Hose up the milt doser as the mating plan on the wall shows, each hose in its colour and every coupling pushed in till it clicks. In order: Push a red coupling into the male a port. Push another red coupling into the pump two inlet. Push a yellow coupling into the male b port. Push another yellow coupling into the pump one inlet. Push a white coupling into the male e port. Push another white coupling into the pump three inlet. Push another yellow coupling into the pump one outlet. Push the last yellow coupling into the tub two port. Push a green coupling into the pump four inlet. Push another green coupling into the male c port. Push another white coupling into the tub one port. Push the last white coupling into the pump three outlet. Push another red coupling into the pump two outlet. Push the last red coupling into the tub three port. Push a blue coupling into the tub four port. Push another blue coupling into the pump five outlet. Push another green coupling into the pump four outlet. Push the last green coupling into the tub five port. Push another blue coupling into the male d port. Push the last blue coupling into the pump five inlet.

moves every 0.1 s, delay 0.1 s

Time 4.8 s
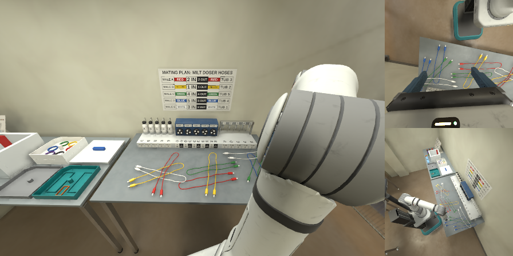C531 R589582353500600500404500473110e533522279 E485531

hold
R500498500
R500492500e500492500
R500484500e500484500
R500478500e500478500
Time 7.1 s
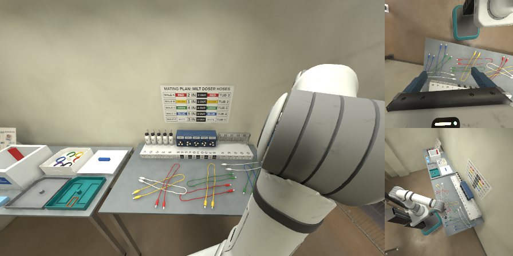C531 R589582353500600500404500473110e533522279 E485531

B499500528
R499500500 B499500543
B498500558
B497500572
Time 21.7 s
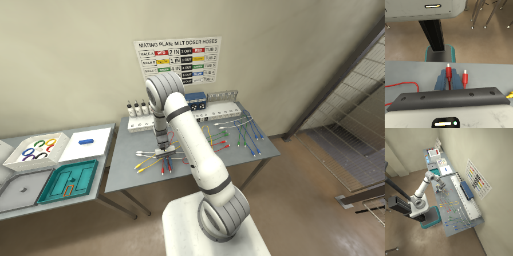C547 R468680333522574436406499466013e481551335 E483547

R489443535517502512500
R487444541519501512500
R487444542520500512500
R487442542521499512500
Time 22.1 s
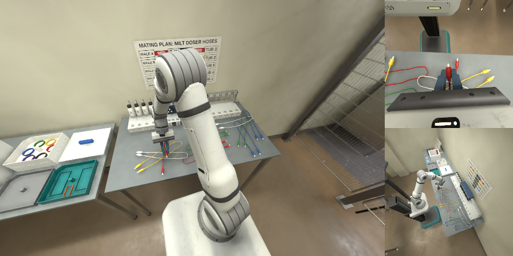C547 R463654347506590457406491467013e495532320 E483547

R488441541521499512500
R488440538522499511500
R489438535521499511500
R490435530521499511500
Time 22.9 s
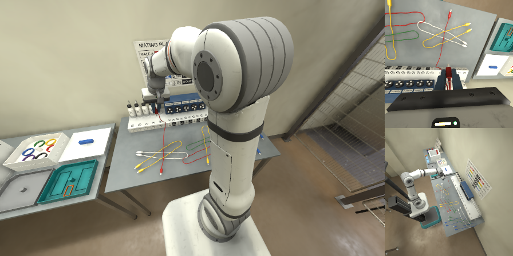C547 R455606374477597511411484456013e515518291 E483547

R498428507520498509500
R499427503520498509500
R500426502520498509500
R500427501519498508500
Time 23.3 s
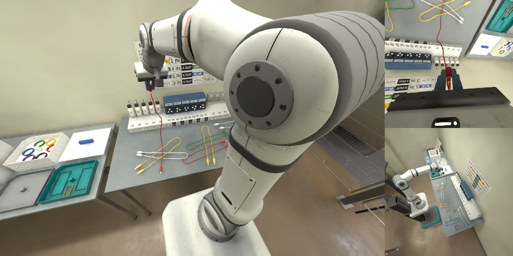C547 R453576379465586537415487450013e524516278 E483547

R499427501519498508500
R499427500518498508500
R500427500518499508500
R501432500516499508500
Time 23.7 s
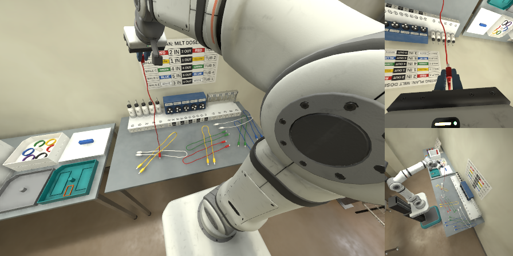C547 R453542380453566558418492443013e531516268 E483547

R500439501513500507500
R500453501509500505500
R499468501506500503500
R499484500503500502500
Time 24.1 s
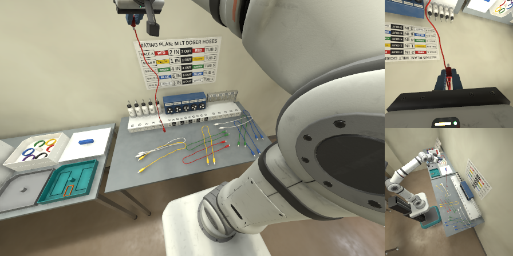C547 R453518380448551569419495442013e532516265 E483547

hold
R500500500
hold
hold
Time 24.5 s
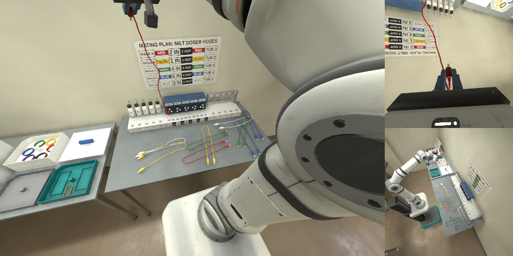C547 R453513380446547570419495442013e532516265 E483547

hold
hold
hold
hold
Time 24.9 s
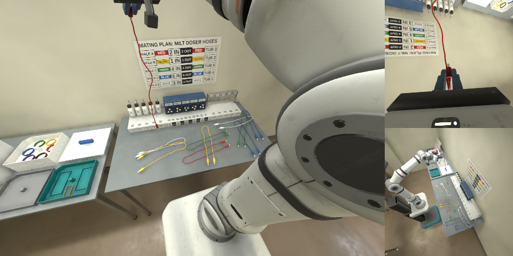C547 R453513380446547570419495442013e532516265 E483547

hold
hold
hold
hold
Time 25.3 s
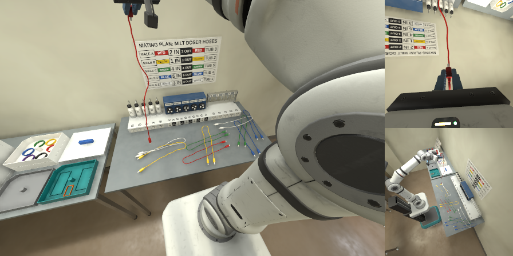C547 R453513380446547570419495442013e532516265 E483547

hold
hold
hold
hold
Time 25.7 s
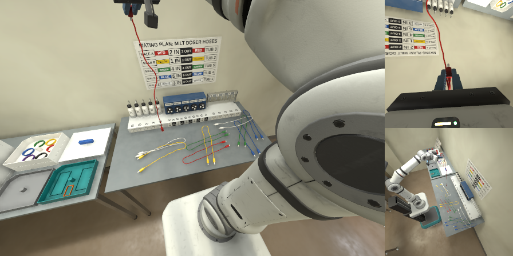C547 R453513380446547570419495442013e532516265 E483547

hold
hold
hold
hold
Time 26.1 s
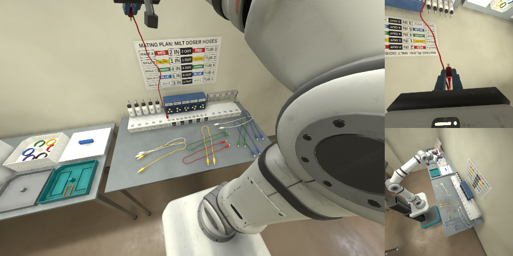C547 R453513380446547570419495442013e532516265 E483547

hold
hold
hold
hold
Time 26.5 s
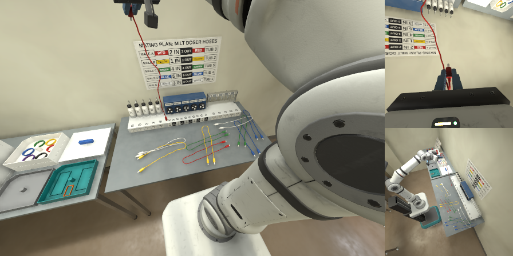C547 R453513380446547570419495442013e532516265 E483547

hold
hold
hold
hold
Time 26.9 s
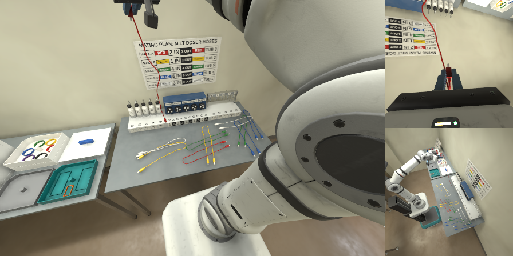C547 R453513380446547570419495442013e532516265 E483547

hold
hold
hold
hold
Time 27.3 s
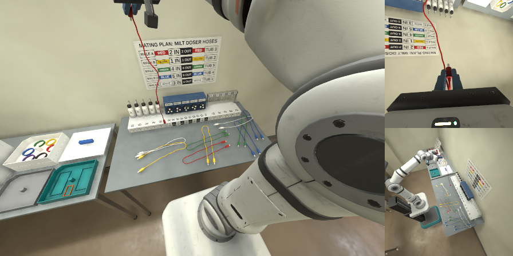C547 R453513380446547570419495442013e532516265 E483547

hold
hold
hold
hold
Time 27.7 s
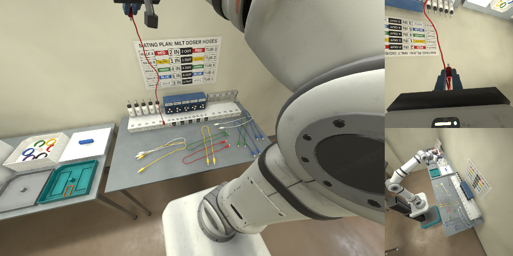C547 R453513380446547570419495442013e532516265 E483547

hold
hold
hold
hold
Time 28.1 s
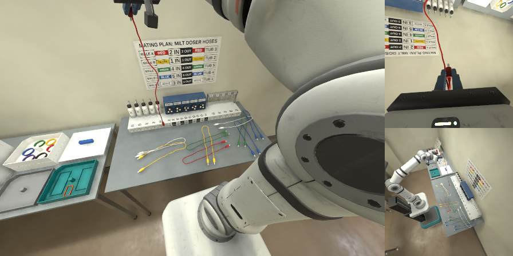C547 R453513380446547570419495442013e532516265 E483547

hold
hold
hold
hold
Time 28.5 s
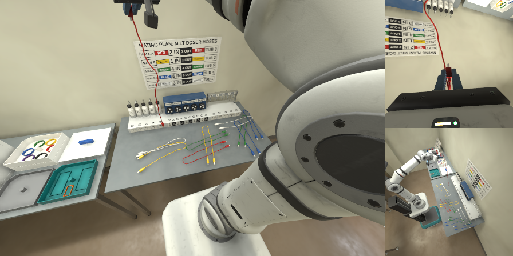C547 R453513380446547570419495442013e532516265 E483547

hold
hold
hold
hold
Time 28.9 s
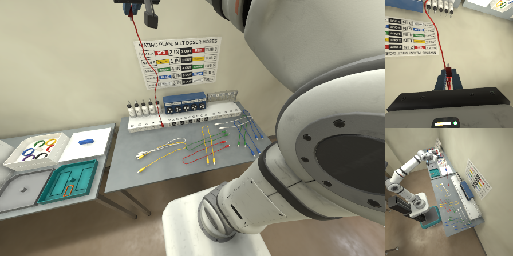C547 R453513380446547570419495442013e532516265 E483547

hold
hold
R501499500
R504499502501501500500
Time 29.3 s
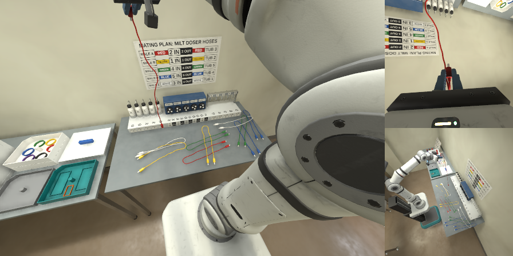C547 R453513380446547570419495442013e532516265 E483547

R509500504502502500500
R517500508502504500500
R524500512501506500500
R529500515501507500500
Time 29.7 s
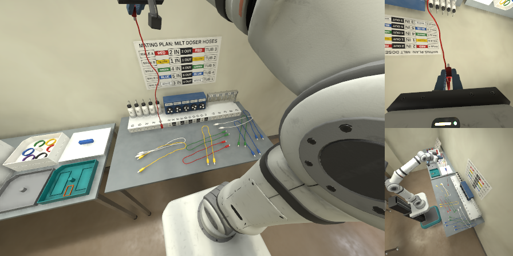C547 R456513382448545573417496444013e533517264 E483547

R532500516501508499500
R534499516502508499500
R534499516502509499500
R533501516501509499500
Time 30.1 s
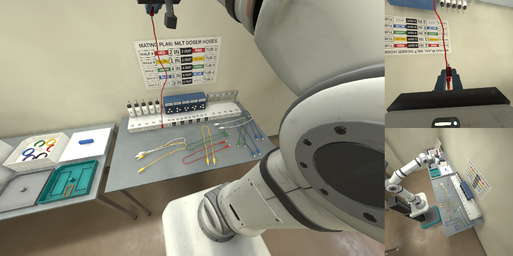C547 R469513388456545578412497452013e532517262 E483547

R533504517500508499500
R533514517498508499500
R533527516496508498500
R533544516493508496500
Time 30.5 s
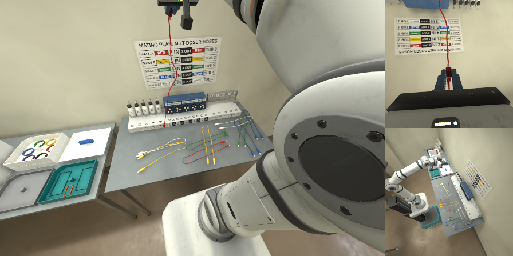C547 R483515395466545583407498463013e530517262 E483547

R532557516490508496500
R530565515488508496500
R526569513487506496500
R518570508486504496500
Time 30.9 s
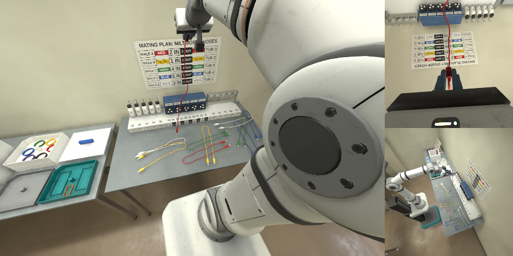C547 R494533401476555580404499472013e528516265 E483547

R509569505486502496500
R493568501486500496500
R478565498487499496500
R461557495489498497500
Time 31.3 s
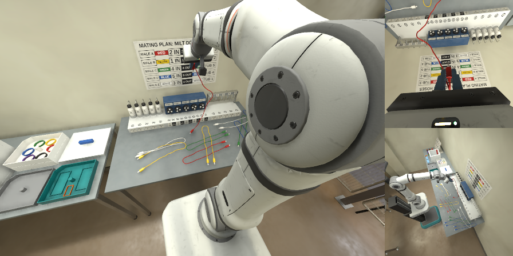C547 R501562404483571569403500477013e526516273 E483547

R450549494491498497500
R443543493494499496500
R441540494497499496500
R440537494499499497500
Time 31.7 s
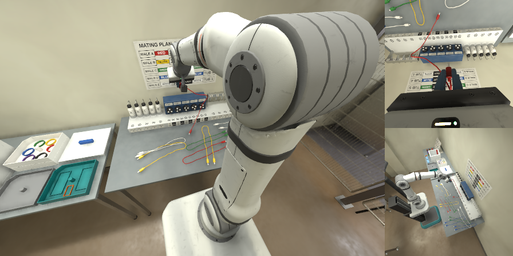C547 R481587401487581557403502475013e522516284 E483547

R440537493500499497500
R440537493501500497500
R440538494502500498500
R440538494503499500500
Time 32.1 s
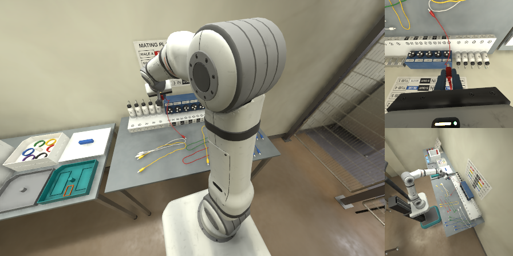C547 R456603398492582556404508474013e511519295 E483547

R440537494504499501500
R440537494505499502500
R440538494505499503500
R439538494505499504500
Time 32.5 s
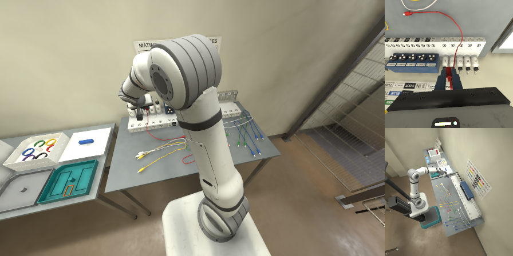C547 R431619396491579560404509474013e495526304 E483547

R439537495505498505500
R440538499504498506500
R443539506503498506500
R450540521503500505500
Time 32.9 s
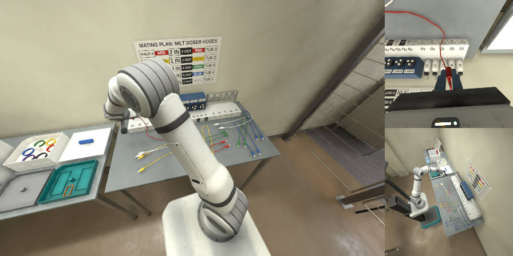C547 R406635394486575565404505473013e476537310 E483547

R460538536503501504500
R473535547503503504500
R485530549502504504500
R493527536501503502500
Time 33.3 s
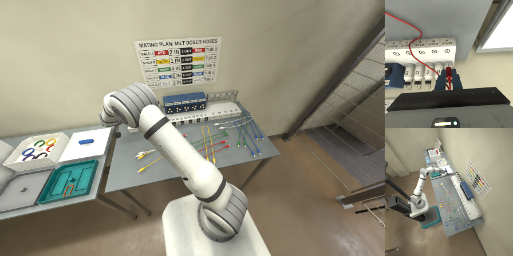C547 R390649403483572567404502473013e461556321 E483547

R498524521
R500519509
R501513504
R501508501500501500500
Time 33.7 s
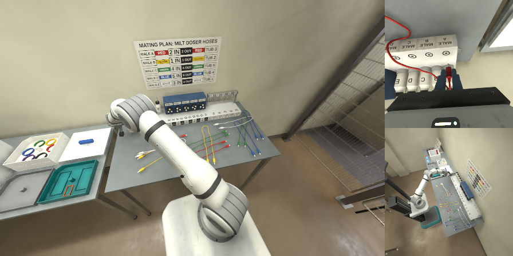C547 R386662415483571569403500477013e457567328 E483547

R501504500
R501502500
hold
hold
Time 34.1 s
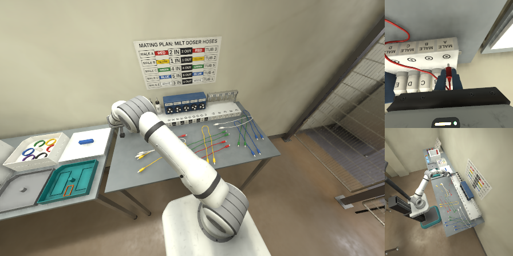C547 R387664416484571569403500477013e456569328 E483547

R500500500
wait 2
R501508502
R502514504
R502513504
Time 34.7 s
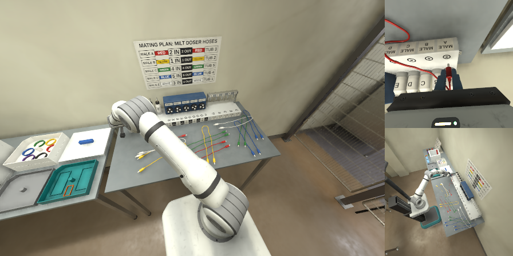C547 R387665416484571569403500478013e456570329 E483547

R501505502
hold
hold
hold
